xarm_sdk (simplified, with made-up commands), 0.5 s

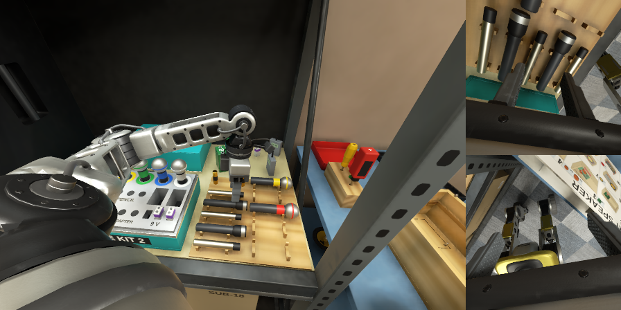R 281 -152 1167, 0 0 -100, 0 -100 0, 110. L 367 301 965, -14 -3 -99, -67 -73 11, 48. Base. Head 43 35. Camera 104 60 1344, 59 56 -58, 68 -73 0
right.set_servo_cartesian([280.7, -152.1, 1166.6, -180.0, -0.2, 0.1])
right.set_gripper_position(850)
left.set_servo_cartesian([367.3, 301.1, 964.7, 173.5, 4.9, -43.0])
left.set_gripper_position(371)
base.move(0.0, 0.0, 0.0)
head.move(43.2, 35.5)

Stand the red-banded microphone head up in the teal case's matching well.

right.set_servo_cartesian([280.9, -152.3, 1166.5, -179.9, -0.2, 0.1])
left.set_servo_cartesian([450.3, 228.0, 946.4, 175.3, 24.0, -52.7])
base.move(-0.3, 0.0, 0.0)
